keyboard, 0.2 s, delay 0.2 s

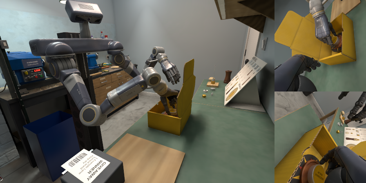R 161 331 649, 29 94 -17, 52 -1 85, 42, tips 15 7 125, 15 86 126, 6 44 74, -10 40 66, -22 40 59. L 208 235 867, 35 93 -11, -6 14 99, 96, tips 15 9 124, 21 -102 125, 4 -104 125, -13 -104 122, -28 -103 103. Base. Camera 388, -2 32 95, 100 6 0

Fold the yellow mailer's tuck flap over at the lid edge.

R> a6 r32 s2 i1 e3 l2 x1 L> a5 f4 s20 i1 e7 j2 x37 thumb 0 -8 0 index 0 8 0 middle 0 9 0 ring 0 9 0 little 0 8 1
